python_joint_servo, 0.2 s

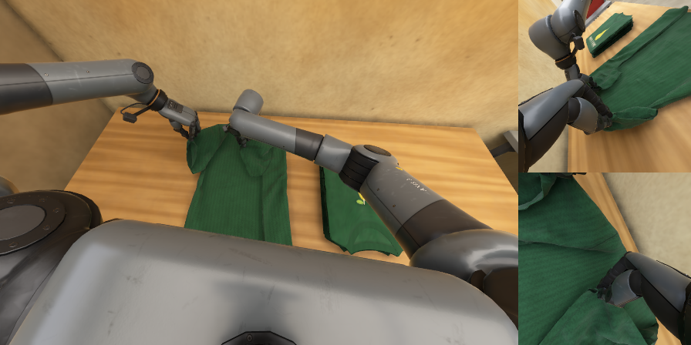R joints 59 9 -69 74 47 -70 34, 538 146 68, -23 -19 -95, 72 63 -30, 0, tips 16 40 123, 24 50 125, 6 50 125, -13 48 121. L joints 63 95 -78 113 125 -51 -65, 475 317 157, -1 8 -100, -17 98 9, 0, tips 16 -39 124, 24 -51 125, 6 -50 125, -13 -48 121. Torso joints 707. Base. Head 9 62. Camera 114 10 642, 46 7 -88, 16 -99 0
right.servo_j([1.030, 0.158, -1.202, 1.299, 0.825, -1.219, 0.588])
right.gripper.move(0.000)
right.move_thumb(0.016, 0.040, 0.123)
right.move_index(0.024, 0.050, 0.125)
right.move_middle(0.006, 0.050, 0.125)
right.move_ring(-0.013, 0.048, 0.121)
left.servo_j([1.091, 1.663, -1.359, 1.974, 2.177, -0.888, -1.126])
left.gripper.move(0.000)
left.move_thumb(0.016, -0.039, 0.124)
left.move_index(0.024, -0.051, 0.125)
left.move_middle(0.006, -0.050, 0.125)
left.move_ring(-0.013, -0.048, 0.121)
torso.move(0.707)
base.move(0.000, 0.000, 0.000)
head.move(0.156, 1.083)

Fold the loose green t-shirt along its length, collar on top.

right.servo_j([1.043, 0.097, -1.212, 1.197, 0.832, -1.216, 0.606])
right.move_thumb(0.023, 0.080, 0.100)
right.move_index(0.022, 0.025, 0.111)
right.move_middle(0.006, 0.036, 0.117)
left.servo_j([1.091, 1.663, -1.358, 1.973, 2.178, -0.888, -1.128])
left.move_thumb(0.023, -0.080, 0.100)
left.move_index(0.022, -0.024, 0.111)
left.move_middle(0.006, -0.037, 0.118)
left.move_ring(-0.012, -0.048, 0.121)
